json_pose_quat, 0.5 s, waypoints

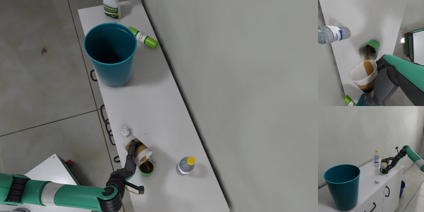R 587 -213 151, 77 64 -7, 0 -10 -99, 62, tips 22 15 153, 30 99 155, 6 97 154. Camera 434 -419 1161, 33 26 -91, 75 -65 9
{"arm": {"position": [0.587, -0.213, 0.151], "rotation": [0.606, -0.673, 0.285, -0.313], "gripper": 0.062, "thumb": [0.022, 0.015, 0.153], "index": [0.030, 0.099, 0.155], "middle": [0.006, 0.097, 0.154]}}

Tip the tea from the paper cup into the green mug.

{"arm": {"position": [0.587, -0.216, 0.154], "rotation": [0.637, -0.645, 0.300, -0.299], "gripper": 0.048, "thumb": [0.022, 0.017, 0.153], "index": [0.030, 0.098, 0.155], "middle": [0.006, 0.096, 0.154]}}
